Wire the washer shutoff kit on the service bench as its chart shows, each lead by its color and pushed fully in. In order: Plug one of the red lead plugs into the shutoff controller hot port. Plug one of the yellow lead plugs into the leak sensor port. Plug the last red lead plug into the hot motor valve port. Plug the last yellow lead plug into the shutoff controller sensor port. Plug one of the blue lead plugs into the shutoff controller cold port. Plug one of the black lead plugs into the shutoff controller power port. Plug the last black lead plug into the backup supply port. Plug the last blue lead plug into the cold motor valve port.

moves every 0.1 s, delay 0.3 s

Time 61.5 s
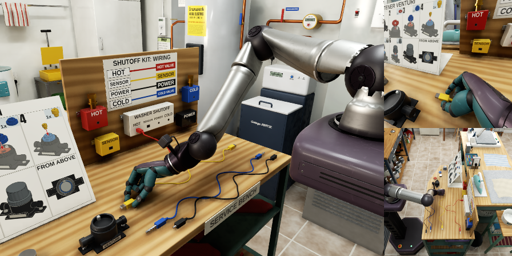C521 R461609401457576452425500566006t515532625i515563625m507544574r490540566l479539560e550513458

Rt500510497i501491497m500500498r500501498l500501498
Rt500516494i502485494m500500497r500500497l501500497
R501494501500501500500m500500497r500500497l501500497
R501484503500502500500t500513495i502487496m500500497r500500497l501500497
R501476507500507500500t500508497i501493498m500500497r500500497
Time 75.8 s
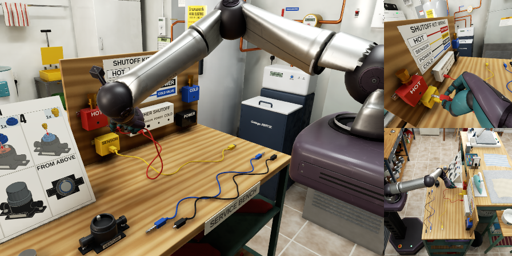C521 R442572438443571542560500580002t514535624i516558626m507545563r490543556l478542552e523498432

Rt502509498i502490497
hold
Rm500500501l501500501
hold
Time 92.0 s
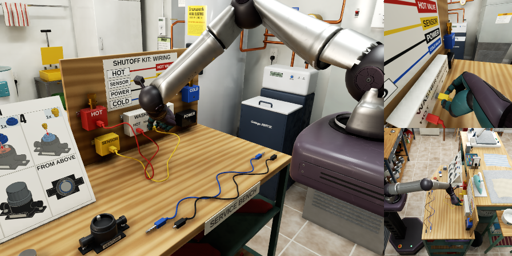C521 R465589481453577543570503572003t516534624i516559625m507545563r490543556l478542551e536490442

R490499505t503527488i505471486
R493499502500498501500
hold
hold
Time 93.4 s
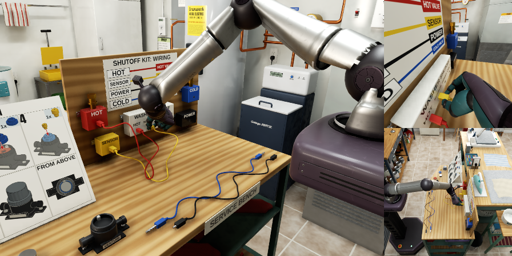C521 R464589483452578542568503573002t515535623i516560625m507545563r490543556l478542551e536491443

R504496497t499496499i499505499
R508487492t499492500i499507500m500498503r500498503l500499504
R514477484t500493500i499505500m500497505r500499503l500499503
R522467469500495500500t501496501i500502500m499499509r500498507l501498506
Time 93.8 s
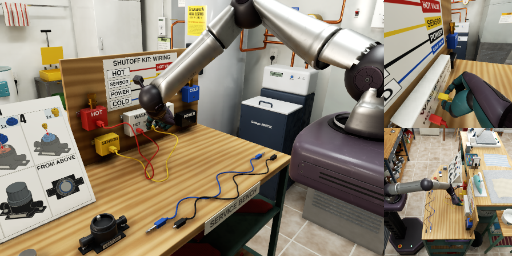C521 R464588482452577541568503573006t515533624i516563626m507545563r490543556l478542551e536490443

R528462455500488500500m499500506r500500504l500500503
R532464442501479500500m499501504r500500504l500500503
R533470434501472500500m500500502r500500502l500500502e534451485
R531480428501467500500r500500502e533458486
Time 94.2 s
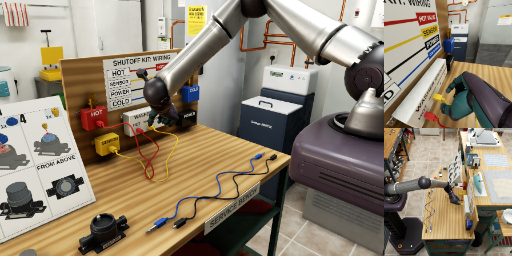C521 R469581476451577540566503575015t515526624i515568625m506542570r490541561l478540556e539483441

R529487426500464500500m500501502e529467487
R526495426500463500500r500499501l501500501e523476490
R523500427500462500500r500499501e517484494
R521506428500462500500e511494500
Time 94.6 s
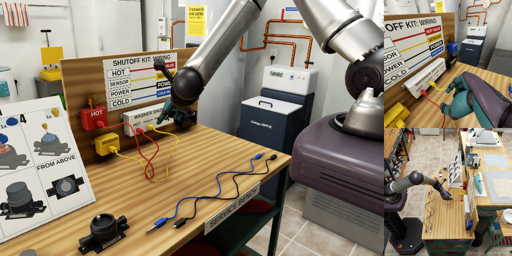C521 R479571450439577521535502594015t515526624i515568625m506543573r490541564l478540558e552464436

R519511428500462500500r500500501l500499501e504504506
R517516429500462501500r500500501
R514522429500462501500
R512529430500462501500
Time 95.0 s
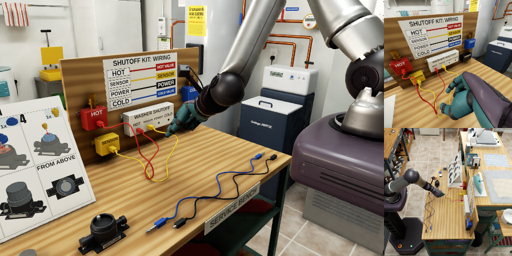C521 R485572429436577498498501600015t515526624i515568625m506543574r490540565l479540559e556460434

R509537431500463501500
R506545436500468501500
R502552444500474501500
R499550459500483501500
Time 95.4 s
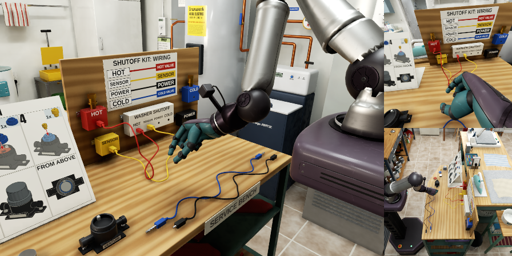C521 R490581402444577469451500587015t515526624i515568625m506543574r490540566l478539560e550471440

R498544473
R499530485
R500517493
R500507498
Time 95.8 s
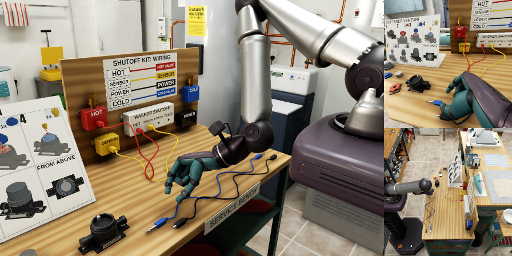C521 R490598386452576457432500574015t515526624i515568625m506543574r490540566l478539560e537492444

hold
hold
hold
hold
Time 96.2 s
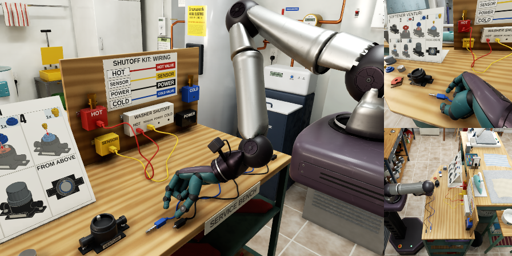C521 R490602384453576456432500573015t515526624i515568625m506543574r490540566l478539560e534497444

hold
hold
R502499500
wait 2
R495502499
R488505498500499500500
R484510498
R485513498e494513499
R491515499500499500500
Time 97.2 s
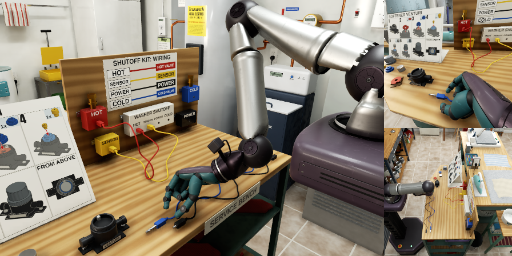C521 R489602384453576456432500573015t515526624i515568625m506543574r490540566l478539560e533498443

R496515499t500505500i500496500
R499511500
R500506500t500505500i500496500
Rt500504500i500495500
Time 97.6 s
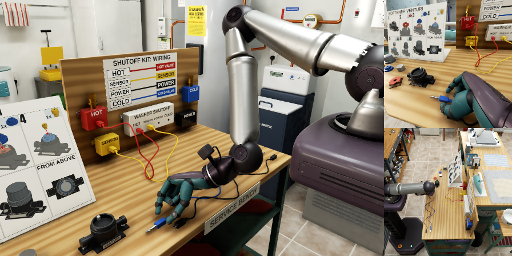C521 R484606383453576456431500572015t515526624i515568625m506543574r490540566l478539560e531501443

Rt500504500
Rt500504500i500495500
Rt499504500i500495500
Rt499505500i500495500
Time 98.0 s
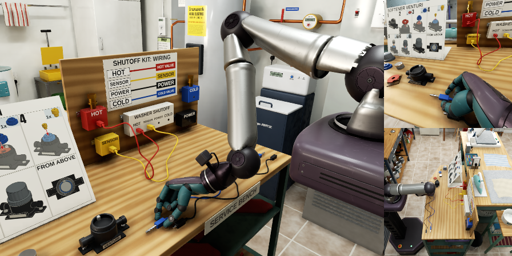C521 R484609383453576455431500572007t515532624i516564625m506544574r490540566l478539560e531504443

Rt500504499i501496499
R502494501t501510496i502490496m500500498r500500498l501501498
R504483503t501515494i502486494m500500497r500500497
R507471511500504500500t500509497i501492497m500500497l501501497
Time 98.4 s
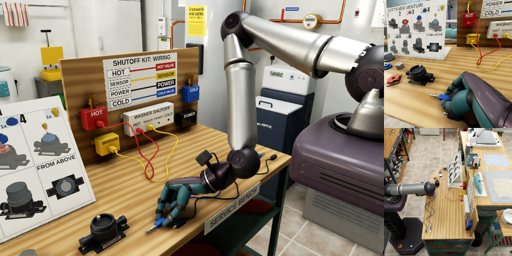C521 R484609383453576455431500572002t515534625i515560626m506544574r490540566l478539560e531504443

R512461524500511500500t500507498i501494498m500500497r500500497
R515460537500519500500m500500497r500500497l500500498
R518464547500525500500m500500497r500500497l500500498
R518472553500528500500t501508497i501491497m500500497r500500497l500500498
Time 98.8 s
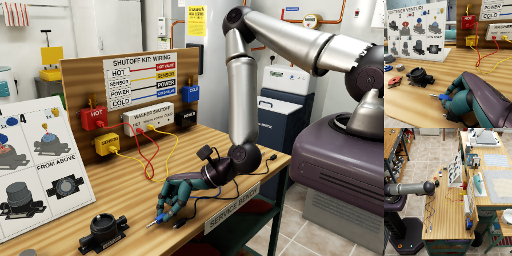C521 R484605385453577456432500573001t515536624i516559625m506544572r490540564l479540558e533499443

R517478557500530500500t501510497i501490497m500500497l500501498
R516483559500531500500t501512496i502488496m500500497r500501497l500501498
R515486559500531499500t501514495i502487495m500500497l500501498
R514489560500531499500t502515495i503485495m500500497r500501498l500501498
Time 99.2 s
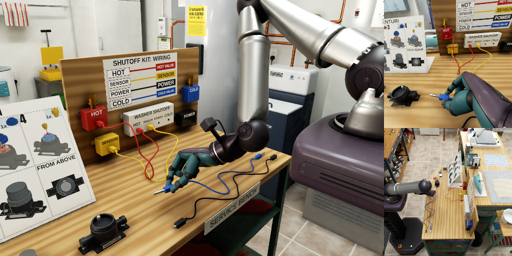C521 R489593399444577469451500587001t515535624i516559625m506544568r490540560l479540555e542487445

R513491561501531499500t502516494i503485494r500501498l500501498e521489506
R512492562501531500500t502513495i502487495m500501498e519492505
R511494563500531500500t501512496i501489496r499501499e517494505
R509496564500531500500t501506498i500494498r499501499e514495504
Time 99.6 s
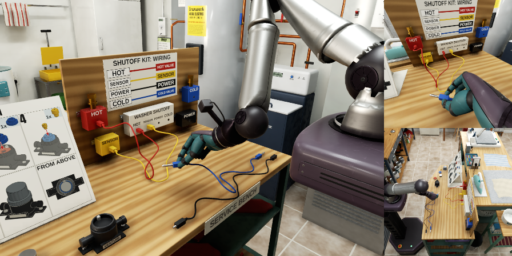C521 R493588419437577489485501599001t515536624i516558625m506544564r490541557l478541552e550480447

R507497565500531500500r500501500e511498504
R505498566500531499500t501507498i501493498e508502504
R502499566500530499500t501509497i502491497
R499501566500529499500t500508498i501493498
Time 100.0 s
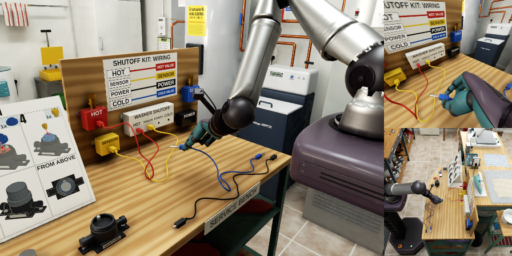C521 R497586441437577512520501598001t516536624i516559625m506545563r490542556l478542551e556478449

R496502566500528500500
R492503565500525500500t500507498m500500501
R487504564500520500500e493522508
R483504557500514500500t501508498i502491497e492523508
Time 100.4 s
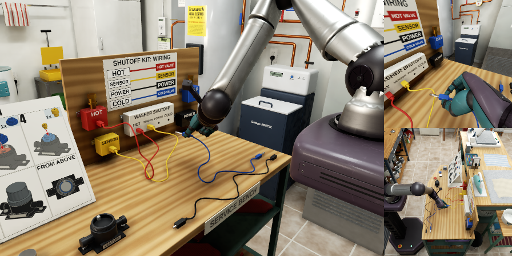C521 R497586464446578532552501585002t516535624i516559625m506545563r490543556l478542551e558479450

R481504545500508500500t501506498i501493498e491521506
R483502531t501508498i501491497e493515504
R489500518t501510497i501490497m500500499
R494499508t500507498i501493498
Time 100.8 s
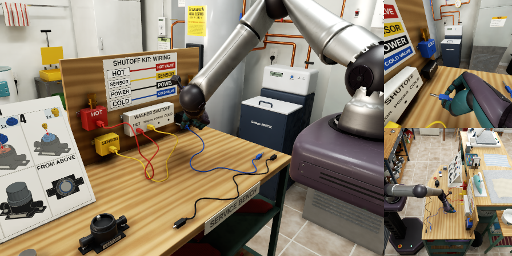C521 R493588488456578545572501569002t516535624i516559625m506545563r490543556l478542551e556486453

hold
Rm500500501
hold
hold
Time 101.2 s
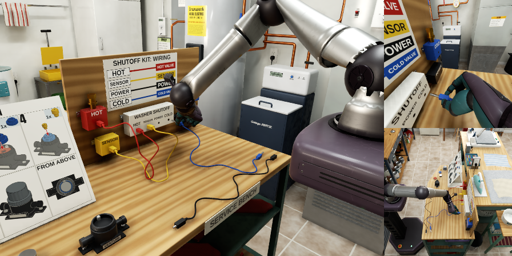C521 R489588494457578546574501568002t516536624i516559625m506545563r490543556l478542551e555489454

R498499501501498500500
R494499503501496500500
R493499505500496500500
R493499506
R493499507500497500500
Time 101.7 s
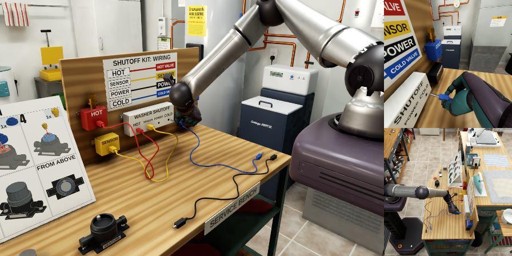C521 R488588495457578546573500569002t516535624i516559625m507545563r490543556l478542551e555489454

R493500507500496500500
R494500506
R497499504
hold
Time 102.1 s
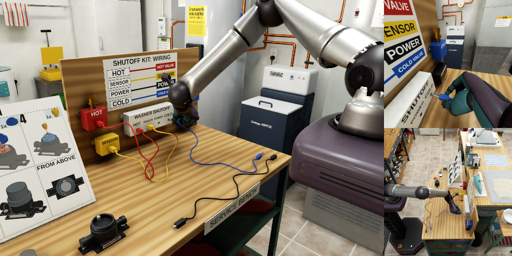C521 R485588497455578544570500571002t516535624i516559625m507545563r490543556l478542551e554489454

Rt501508498i502491497
Rt501510497i502489496
Rt501512496i502488495m500500499
Rt502514495i502487495
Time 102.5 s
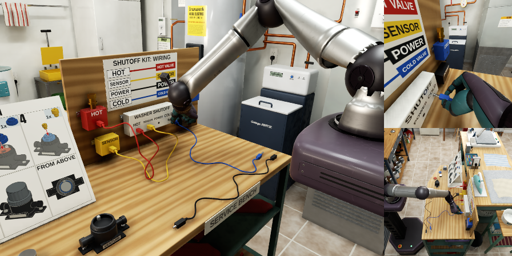C521 R484588498454578543569500573002t515536624i516559625m507545563r490543556l478542551e554490454

Rt502515495i502485495
Rt503523490i504477490
R499500500t504529487i506471486
R497500500t504530486i506471485
R494499502i505470485
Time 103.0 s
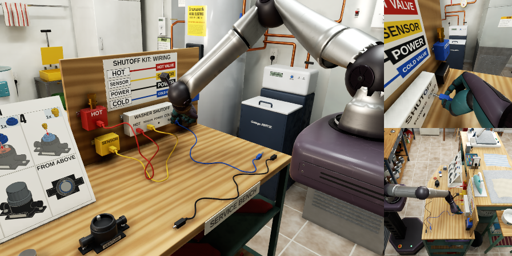C521 R484588498454578543568500573001t515536624i516559625m507545563r490543556l478542551e554490454

R492499503
R490499505
R490499505
R488498506
